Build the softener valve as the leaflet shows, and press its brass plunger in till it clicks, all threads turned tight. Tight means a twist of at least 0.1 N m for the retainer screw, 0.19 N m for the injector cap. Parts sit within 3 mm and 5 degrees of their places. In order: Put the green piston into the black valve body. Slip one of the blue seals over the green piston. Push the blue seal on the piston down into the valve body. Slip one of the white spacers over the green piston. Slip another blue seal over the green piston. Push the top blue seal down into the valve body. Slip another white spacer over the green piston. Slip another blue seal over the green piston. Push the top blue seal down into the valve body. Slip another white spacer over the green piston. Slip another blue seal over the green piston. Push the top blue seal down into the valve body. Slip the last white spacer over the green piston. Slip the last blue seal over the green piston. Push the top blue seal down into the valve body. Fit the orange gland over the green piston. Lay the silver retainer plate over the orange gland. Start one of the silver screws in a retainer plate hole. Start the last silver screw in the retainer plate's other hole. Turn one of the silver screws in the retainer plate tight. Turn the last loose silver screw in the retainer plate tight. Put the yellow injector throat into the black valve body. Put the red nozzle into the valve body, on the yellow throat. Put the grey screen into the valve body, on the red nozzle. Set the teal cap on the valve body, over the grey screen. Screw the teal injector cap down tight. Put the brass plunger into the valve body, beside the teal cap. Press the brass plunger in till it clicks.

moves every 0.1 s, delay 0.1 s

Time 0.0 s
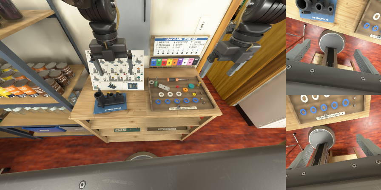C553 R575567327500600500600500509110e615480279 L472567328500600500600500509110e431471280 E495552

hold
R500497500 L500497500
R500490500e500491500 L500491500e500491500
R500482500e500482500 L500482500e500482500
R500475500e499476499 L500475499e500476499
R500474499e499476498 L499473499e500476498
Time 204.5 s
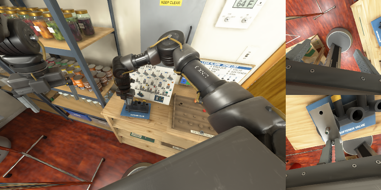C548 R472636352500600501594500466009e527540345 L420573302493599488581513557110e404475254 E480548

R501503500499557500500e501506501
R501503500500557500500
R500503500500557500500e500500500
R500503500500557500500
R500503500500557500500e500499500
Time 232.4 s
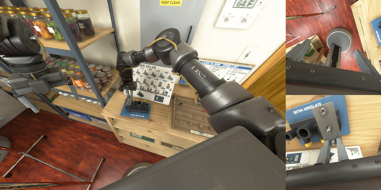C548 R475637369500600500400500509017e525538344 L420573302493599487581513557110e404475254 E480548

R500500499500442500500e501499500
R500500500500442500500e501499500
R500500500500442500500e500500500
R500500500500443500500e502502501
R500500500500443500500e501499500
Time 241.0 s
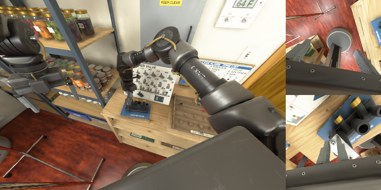C548 R475637369500600500583500444017e523536343 L420573302493599487581513557110e404475254 E480548

R500500500500493500500
hold
R501500500500500500483
hold
hold
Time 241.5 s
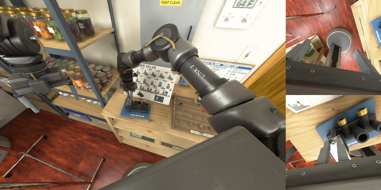C548 R475637369500600500593500463017e523535342 L420573302493599487581513557110e404475254 E480548

hold
hold
hold
R500500500500513500500
R500500500500535500500
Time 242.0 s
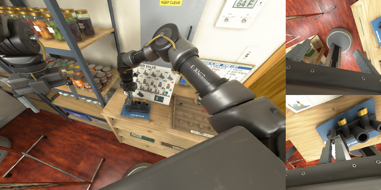C548 R475637369500600500592500462010e523535342 L420573302493599487581513557110e404475254 E480548

R500500500500552500500
R500500500500557500500
R500500500500559500500
R500500500500559500500
R500500500500559501500
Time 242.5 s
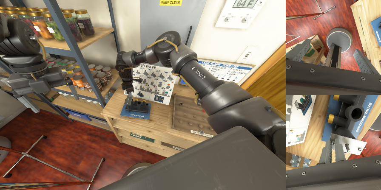C548 R475637369500600500524500403010e525540344 L420573302493599487581513557110e404475254 E480548

R500500500500558501500
R500500500500558500500
R500500500500558500500e501505501
R500500500500559500500e500500500
R500500500500558500500e500499500
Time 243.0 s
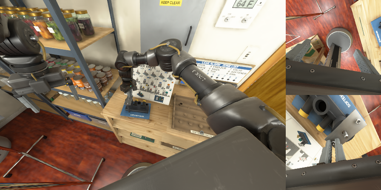C548 R475637369500600500428500430010e527547346 L420573302493599487581513557110e404475254 E480548

R500500500500559500500e500499500
R500500500500558500500e500501500
R500500500500558500500e500501500
R500500500500559500500e500499500
R500500500500559500500e500499500
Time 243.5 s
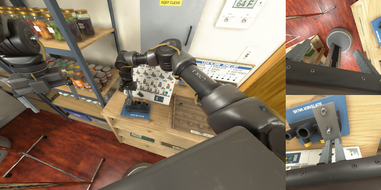C548 R475637369500600500404500527010e527547346 L420573302493599487581513557110e404475254 E480548

R500499500500559500500e500501500
R500499500500558500500e500499500
R500499500500559500500e500499500
R500499500500559500500e500500500
R500499500500559500500e500499500
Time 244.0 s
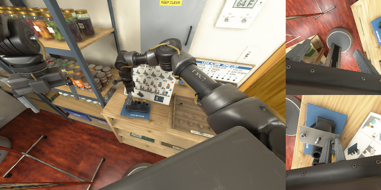C548 R475637369500600500475500597010e527546346 L420573302493599487581513557110e404475254 E480548

R501499500500559500500e499499499
R501499500500559500500e502500501
R500499500500559500500e500500500
R500499500500559500500
R500499500500558500500e502507502
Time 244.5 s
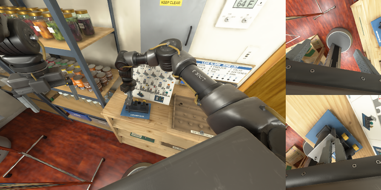C548 R475637369500600500572500569010e527547346 L420573302493599487581513557110e404475254 E480548

R500499500500558500500e501503501
R500499500500546500500
R500499500501524500500
hold
hold
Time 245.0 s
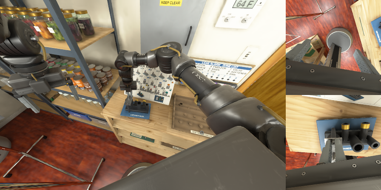C548 R475637369500600500600500503010e528549346 L420574302493599487581513557110e404475254 E480548

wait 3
R500498500
hold
hold
R500498500500500500510
R500499500500500500507
hold
hold
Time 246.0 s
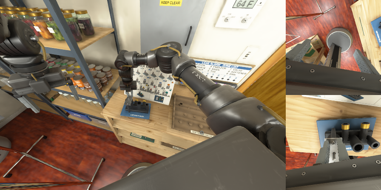C548 R475637369500600500600500504018e528549346 L420573302493599487581513557110e404475254 E480548

R501500499500488500500
R501500499500468500500e499490499
R500500500500452500500
R500500500500446500500
R500500500500445500500
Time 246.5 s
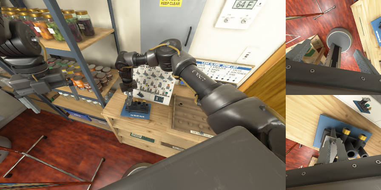C548 R475638369500600500587500550017e527547346 L420574302493599487581513557110e403475255 E480548

R500500500500445500500
R500500500500446500500e495485496
R500500500500446500500
R500499499500446499500e497490497
R500498500500446500500
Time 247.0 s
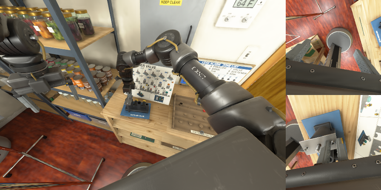C548 R475637369500600500507500600017e525540344 L420573302493599487581513557110e404475254 E480548

R500500500500445500500e498497499
R501500500500445500500e500500500
R500500500500446500500e501503501
R500500500500445500500e502502501
R500500500500445500500e500500500
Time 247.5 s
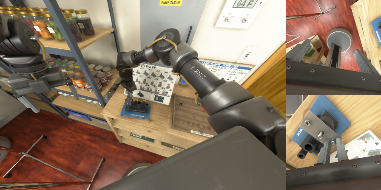C548 R475637369500600500421500561017e525539344 L420573302493599487581513557110e404475254 E480548

R501500500500445500500e501499500
R500499500500446500500e501499500
R500500500500446500500e500500500
R500500500500445500500e500501500
R500500499500445500500e500500500
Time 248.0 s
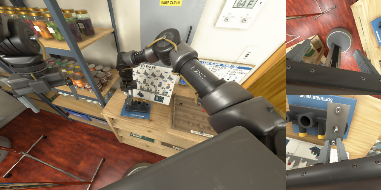C548 R475637369500600500405500469017e525539344 L420573302493599487581513557110e404475254 E480548

R500500499500445500500e500500500
R500500500500446500500e500499500
R500500500500446500500e500500500
R500500500500445500500e501499500
R500500500500445500500e501499500
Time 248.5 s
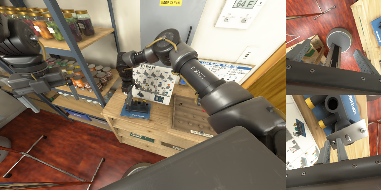C548 R475637369500600500473500404017e524538344 L420573302493599487581513557110e404475254 E480548

R500499500500446500500e502502501
R500499500500445500500
R500500500500445500500e501499500
R500500500500446500500
R500500500500445500500
